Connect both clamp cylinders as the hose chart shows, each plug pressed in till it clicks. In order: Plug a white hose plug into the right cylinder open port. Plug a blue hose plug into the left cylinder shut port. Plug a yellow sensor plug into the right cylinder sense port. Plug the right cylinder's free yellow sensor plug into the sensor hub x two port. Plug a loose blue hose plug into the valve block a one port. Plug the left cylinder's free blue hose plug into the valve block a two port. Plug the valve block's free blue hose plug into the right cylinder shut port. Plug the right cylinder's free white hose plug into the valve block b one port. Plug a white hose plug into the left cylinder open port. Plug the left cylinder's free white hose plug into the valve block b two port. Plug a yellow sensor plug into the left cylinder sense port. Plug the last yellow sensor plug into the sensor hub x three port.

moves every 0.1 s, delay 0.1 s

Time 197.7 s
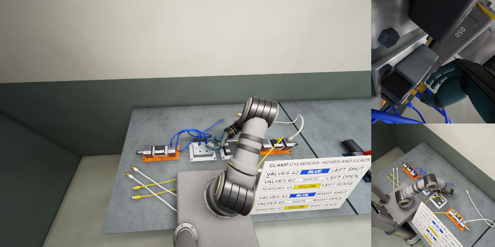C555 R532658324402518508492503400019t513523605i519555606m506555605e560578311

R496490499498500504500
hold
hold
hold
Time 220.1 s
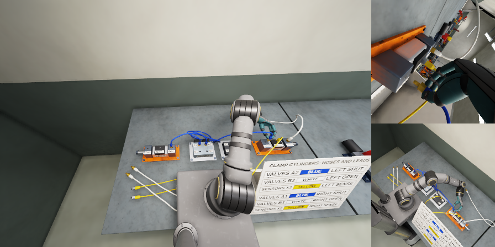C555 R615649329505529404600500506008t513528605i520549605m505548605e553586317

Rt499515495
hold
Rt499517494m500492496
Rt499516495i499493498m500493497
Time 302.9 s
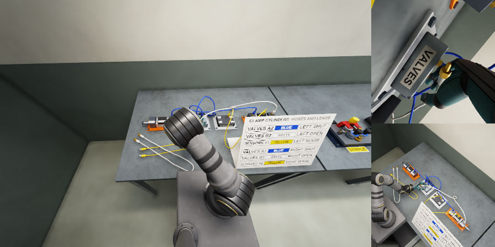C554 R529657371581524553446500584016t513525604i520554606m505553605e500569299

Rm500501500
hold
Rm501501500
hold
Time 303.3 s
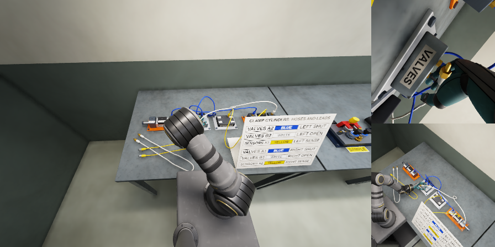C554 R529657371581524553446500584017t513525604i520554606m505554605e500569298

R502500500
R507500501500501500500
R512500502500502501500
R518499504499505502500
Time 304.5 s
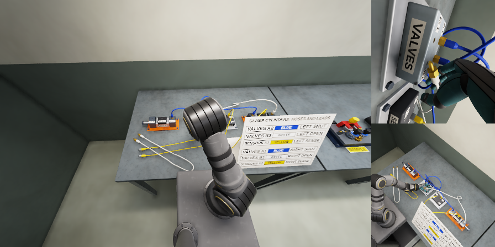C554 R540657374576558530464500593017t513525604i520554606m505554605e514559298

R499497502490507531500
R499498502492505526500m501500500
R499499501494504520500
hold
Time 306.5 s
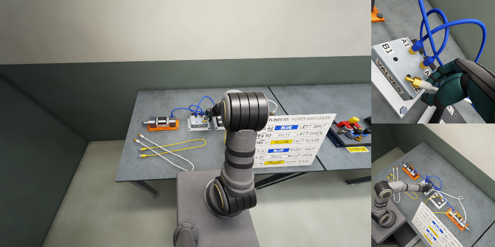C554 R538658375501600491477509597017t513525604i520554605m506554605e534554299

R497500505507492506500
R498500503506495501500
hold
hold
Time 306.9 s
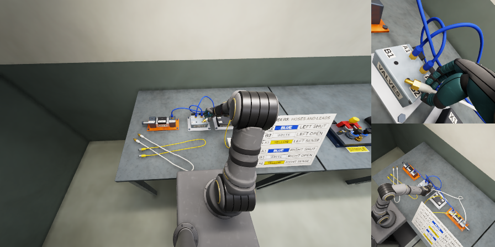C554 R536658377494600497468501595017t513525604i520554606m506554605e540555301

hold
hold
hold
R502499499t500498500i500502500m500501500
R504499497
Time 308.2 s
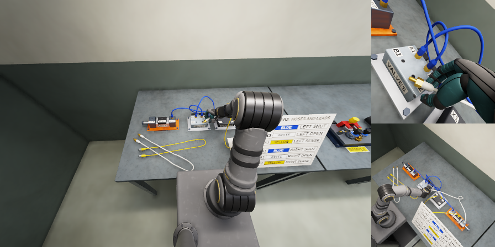C554 R537658373490599496462500592020t513523604i520556606m506555605e541555300

R497500501
hold
hold
hold
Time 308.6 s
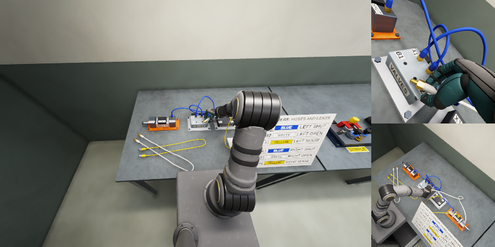C554 R536658373486599493458500591020t513523604i520556606m506555605e542556302

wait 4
R499500500
hold
hold
hold
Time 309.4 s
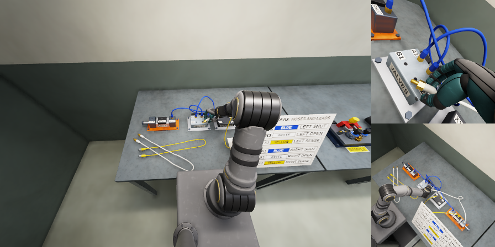C554 R535658373486599493458500591020t513523604i520556606m506555605e541556302

hold
R499499501500497501500t500503500i500496500m500497500
R498498501500494501500t500505500i500494500m500495500
Ri500494500
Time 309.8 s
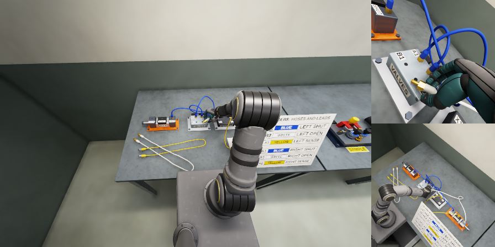C554 R535658373486599493457500590019t513524604i520555606m506555605e541556302

Rt500504500i500494500m500495500
Rt500499500i500494500m500499500
Rt500504499i499497499m499498499
Rt501514495i498494497m499494497
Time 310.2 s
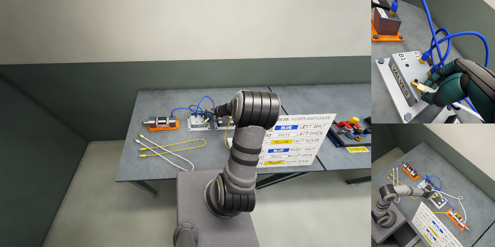C554 R535657374486599493453500588011t513526605i521549606m506551606e542556302

Rt502523491i498492495m499491495
R500499499t503523491i498490496m499490495
R500497498
R499494497
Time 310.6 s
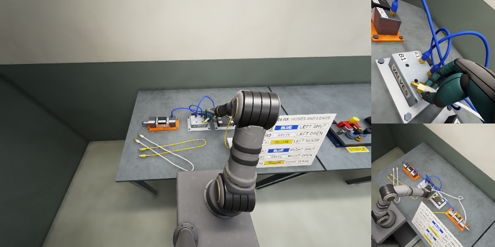C554 R535657374486599493453500588008t512528604i520548605m505550605e542556302

R498492497i498489496
R494491497500499497500m500490495
R490491497501498492500
R486492498503498485500
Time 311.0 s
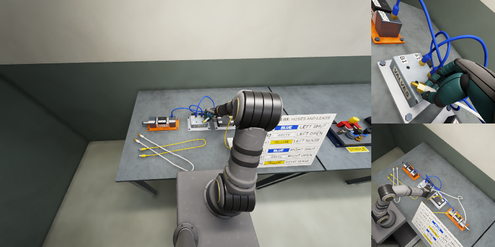C554 R534655372486599493453500588008t512528604i519549605m505550605e541555300

R484492498505499479500
R483493499508500476500
R484493499510501475500
R485495500511501476500
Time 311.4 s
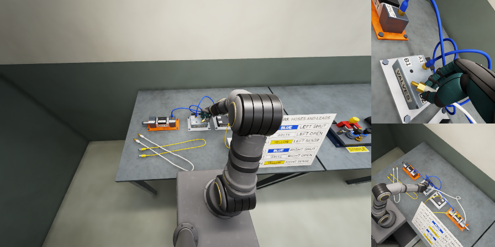C554 R530653372506600497452506588008t513528604i519548605m505550605e536552294

R487496501512501478500
R487498502514501479500
R487500502515501478500
R488500504515501480500
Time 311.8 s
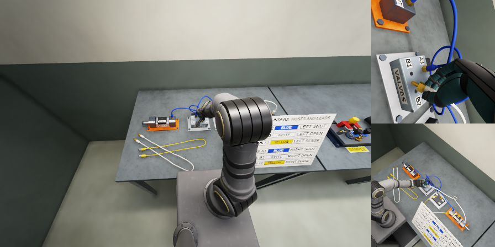C554 R526652372531595509455506589008t513528604i519548605m505550605e527551289

R490500505514501483500
R494500505511501488500
hold
R498500502503501496500t502522491i498488495m499489495
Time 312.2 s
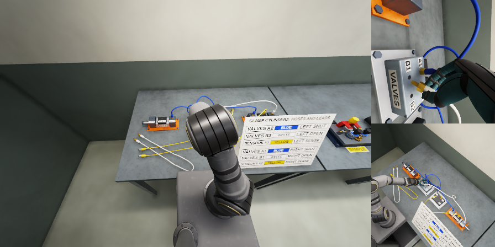C554 R524652374549584522457501590008t513528604i519548605m505549605e513554286

hold
R500500501500500499500
hold
R501501501
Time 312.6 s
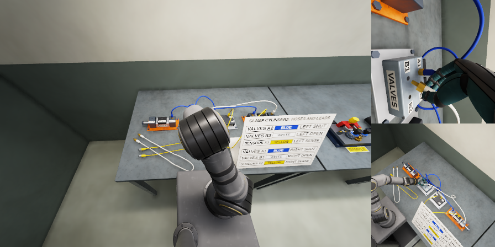C554 R523652374552582524458500591008t513528604i519548605m504548605e510555286

Re496502500
hold
hold
hold
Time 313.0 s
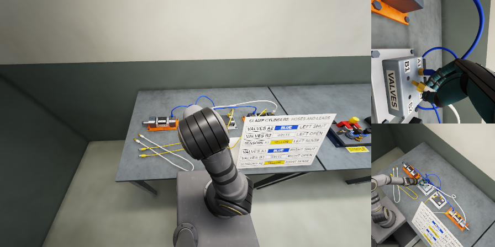C554 R523652374552582525458500591008t513528604i519548605m504548605e510555286

hold
hold
hold
R498502500500500497500
R496503500502500495500
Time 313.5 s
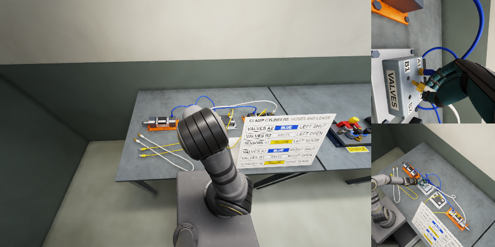C554 R523652374552582525458499591008t513528604i519548605m504548605e509555286

R494505499503500493500
R495505499503500493500
R495505498502500494500
R496506498501500494500
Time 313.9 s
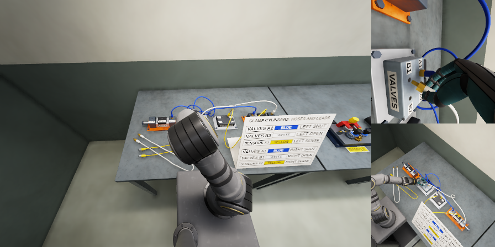C554 R522652374557578527458499591008t513528604i519548605m504548605e504558284

R497505499501500495500
R498504499501500496500
hold
hold
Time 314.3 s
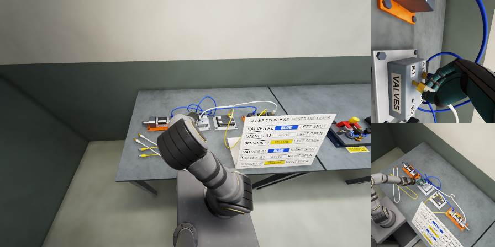C554 R521654373561574529458500591008t513528604i519548605m504549605e499561283

R501501500
hold
hold
hold
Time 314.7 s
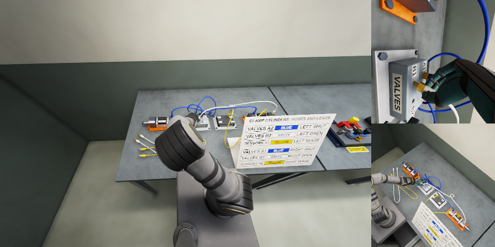C554 R520654373562573529458500591008t513528604i519548605m504548605e498562282

hold
hold
R501500500
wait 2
R500501499502500496500
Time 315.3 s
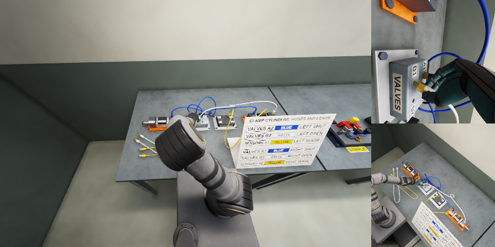C554 R520654373562573529458500591008t513528604i519548605m504548605e498562282

R498501499503500493500
R496502498506500488500e468526483
R495502497507500485500e462536478
R494503497508500483500e461542475
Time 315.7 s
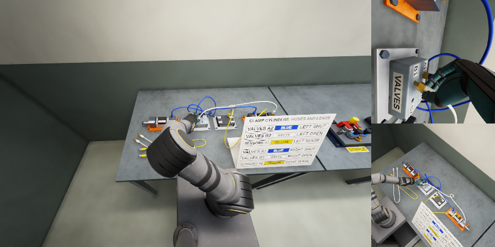C554 R520654373567567532458500591008t513528604i519548605m504548605e494565280

R494504497508500482500e466542477
R494506497508500483500
R495507497508500484500
R496508497506500486500
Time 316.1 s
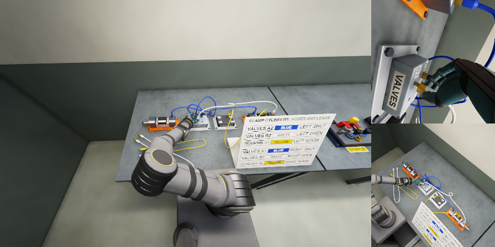C554 R518654372579549537458499591008t512528604i518548605m504549605e483578273

R497508498505500488500
R498508498503500491500
R499507499502500493500
hold
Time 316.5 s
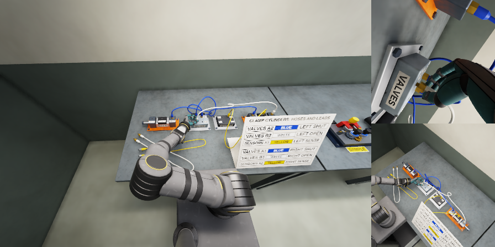C554 R517655372584536540458499591008t512528604i518548605m504549605e479584272

hold
hold
Rt504523491
hold
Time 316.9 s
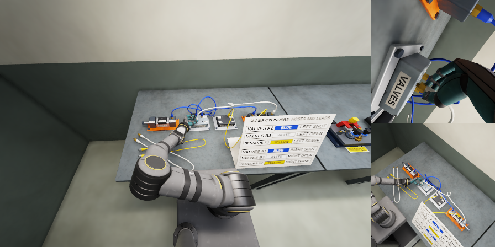C554 R517655372585533540458499591008t512528604i518548605m504549605e479585272

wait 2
R502503500t503516495i499491497m501493497
R502502500t501505499i500497499m500498499
R501501500t500499500i500501500m500501500
R501499500500500500500t500499500i500501500m499501500
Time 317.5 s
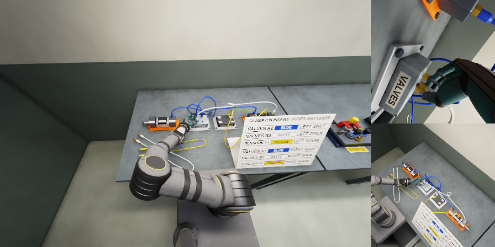C554 R517655372585533540458499591009t512527604i518549605m504549605e479585272

R501494500502500495500t500499500i500502500m500502500
R501490500505500489500t500498500i500502500m500502500
R502489501506500485500t500497500i500503500m500503500
R502491502506500485500
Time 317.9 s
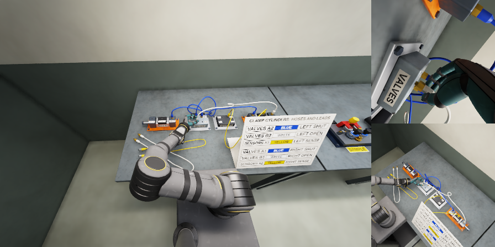C554 R517654371587529541458499591014t511525605i519551606m504551605e478586271

R502495502504500489500t501499500i500503500m500503500
Ri501502500m501502500
hold
hold
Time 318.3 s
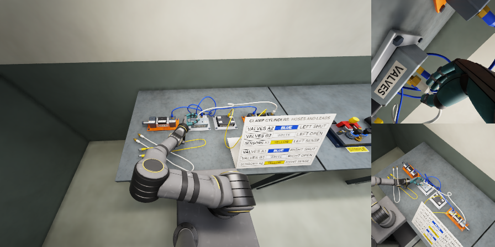C554 R518651372590515542458500591019t512523605i519555606m504554605e477589271

Rm501500500
hold
R501499501t501506500i501494500m501495500
R500499502m500495500
Ri500494500m500495500
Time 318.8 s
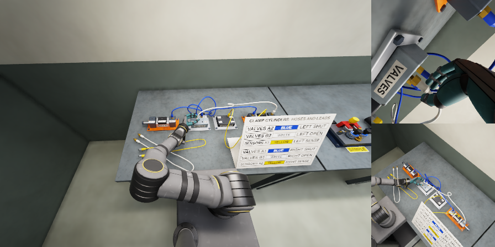C554 R518651372590514542458500591017t512524605i520554606m505554605e477590271

Rt500501500i500493500m500494500
Ri500493500m500495500
Ri500498499m500494499
Rt500504499i499496498m500499499
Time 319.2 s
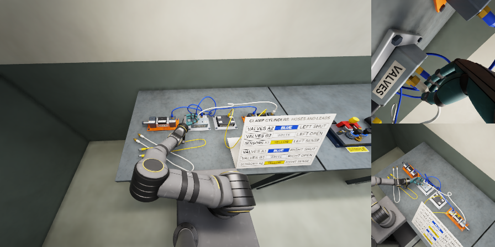C554 R518651372590514542458500591008t513526605i521548607m506547606e477589271

Rt502519494i497490496m499494497
Rt504532486i495482493m499488493
Rt506539477i494477489m498483489
hold
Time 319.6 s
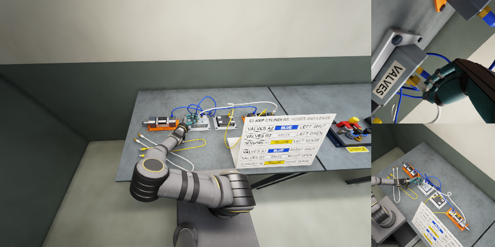C554 R517651372590514542458500591003t511529605i522546606m503543604e477590271

hold
R501501500i493477489
Rt506538478m498483490
R501502500i493476488
R501503500
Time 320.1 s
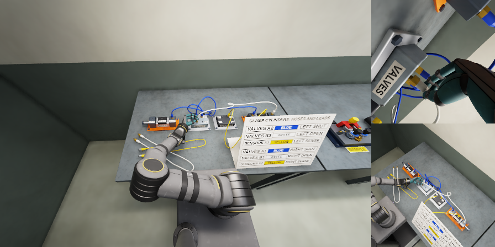C554 R517651372590514542458500591003t512529604i521546607m505544605e477590271

R502504500
R501506500
R501507501
R501507501
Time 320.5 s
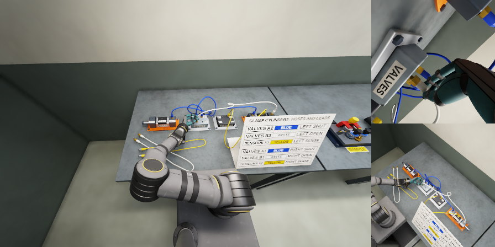C554 R518651372590513542458500591003t512529604i521546607m506543605e477590271

R501507501
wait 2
R500508501
R500509501
R500510500
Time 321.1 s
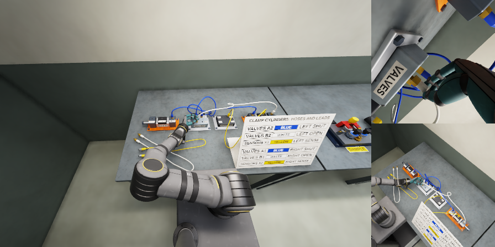C554 R518651373590513542458500591003t512529604i521546607m505543605e477591272

R500510500
hold
R501507501
Rt506539477i492475488m498482489
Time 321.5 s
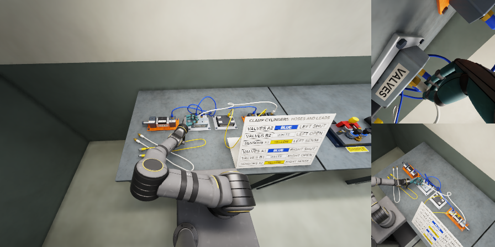C554 R517653373590513542458500591003t512529604i521546607m505543605e477591272

hold
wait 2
R502505500
R502503500
R501501500
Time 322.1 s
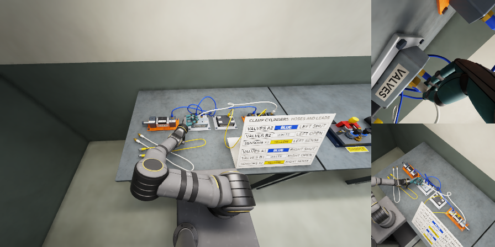C554 R517653373590513542458500591003t512529605i521546607m505543605e477591272

R501500501
R501499501
hold
R502499500
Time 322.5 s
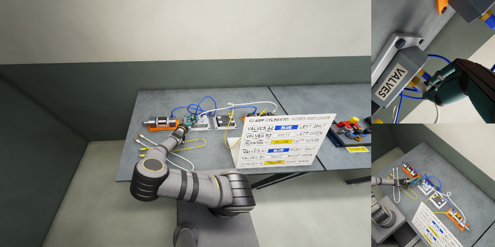C554 R517652372590514542458500591003t512529605i521546607m505543605e477590272

hold
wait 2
Rt506537480i493479490m499485490
R501500500t503521492i496491496m500496496
Rt501501499i499506499m500509500
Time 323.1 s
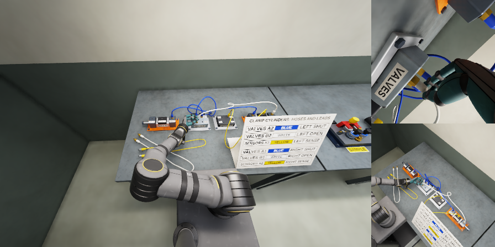C554 R517652372590514542458500591003t512529605i521546607m505543605e477590271

Rt501493500i500511500m500514501
Rt501491500i500514499m500514500
Rt501491500i499508498m500508500
R501500500t500496500i499502499m500502500
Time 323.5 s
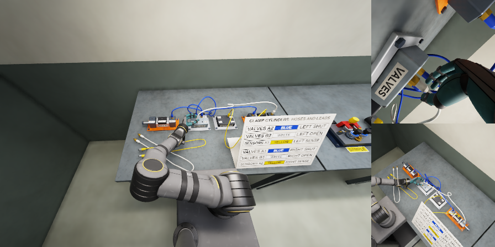C554 R517652372590514542458500591022t513523604i521558606m505557605e477590271

Rt500499500
Rt500501500i500498500
Ri500499500
hold
R500501500
R497500499
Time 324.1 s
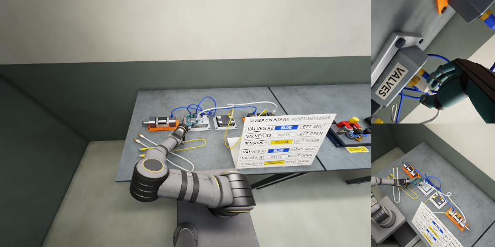C554 R517652372590514542458500591023t513521604i520557605m505557605e477590271

R493499497
R488495489
R485490478
R485484470
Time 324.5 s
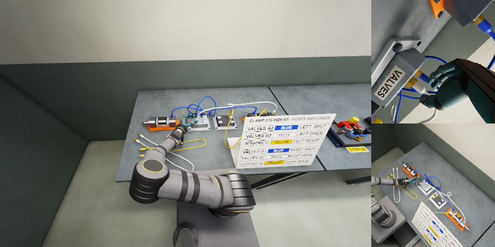C554 R515651370590514542458500591023t513521604i520557605m505557605e477589270

R488477468
R493475472
R497477480
R500483487
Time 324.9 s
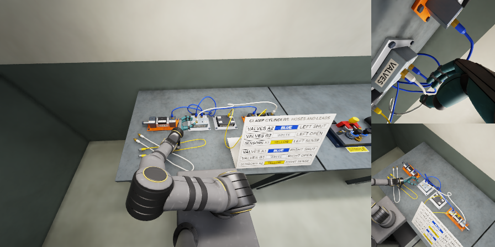C554 R511644360589514542457500590023t513521604i520557605m505557605e481580263

R501490494
hold
hold
hold
